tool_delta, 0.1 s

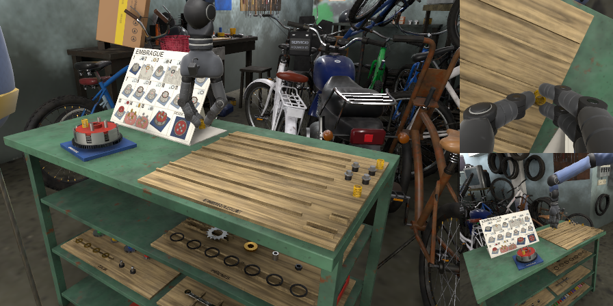R -71 270 928, 0 100 0, -96 0 27, 5, tips 0 -13 176, 15 13 178, -15 15 178. Base. Camera 403, 0 37 93, 100 0 0

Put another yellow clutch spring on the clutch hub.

R491564498499500503495t500506497i500495498m500496499 B500500500
